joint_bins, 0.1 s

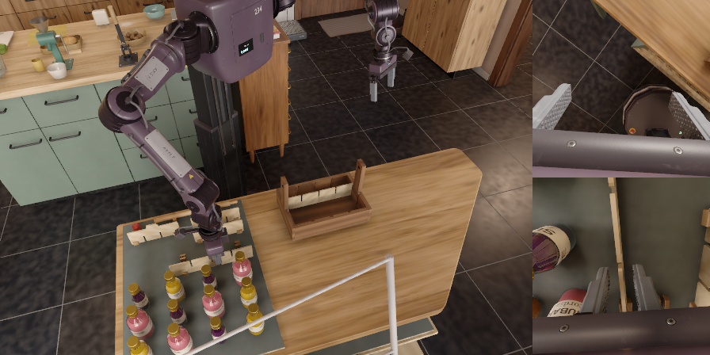R joints 79 75 -123 87 -46 -1 48, 371 -481 60, 0 0 -100, -82 58 0, 26. L joints 115 65 -123 111 -70 0 -47, 474 312 283, 17 0 -99, -3 -100 0, 110. Torso joints 892. Base. Camera 947 -859 1070, -48 52 -71, 77 64 -5

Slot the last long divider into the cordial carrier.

128 128 128 128 128 128 128 7 128 128 128 128 128 128 128 255 128 128 128 128
